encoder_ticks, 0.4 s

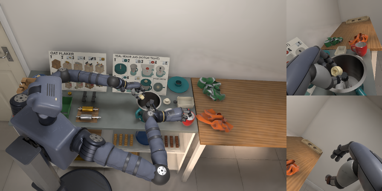R joints 50 79 -53 124 1 -92 89, 527 -507 332, 45 -54 -71, 45 -55 70, 44, tips 15 17 124, 24 76 125, 7 76 125, -10 41 66, -22 39 59. L joints 76 9 -85 80 -133 35 -118, 604 -181 222, 5 -50 -86, -84 44 -30, 12, tips 15 -28 125, 15 -66 125, 6 -44 64, -10 -42 57, -22 -41 52. Torso joints 793. Base. Camera -274 -640 1460, 56 28 -78, 50 -86 5
2619,2951,1439,3454,2063,996,3063,44,15,17,124,24,76,125,7,76,125,-10,41,66,-22,39,59,2917,2154,1077,2956,539,2450,708,12,15,-28,125,15,-66,125,6,-44,64,-10,-42,57,-22,-41,52,793,0,0,2048

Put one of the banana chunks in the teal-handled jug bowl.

2620,2951,1440,3456,2063,994,3063,44,15,17,124,24,76,125,7,77,125,-10,40,65,-21,39,59,2949,2013,1019,2739,748,2307,475,0,16,-35,122,16,-58,124,6,-44,64,-11,-42,57,-21,-41,52,793,0,0,2048
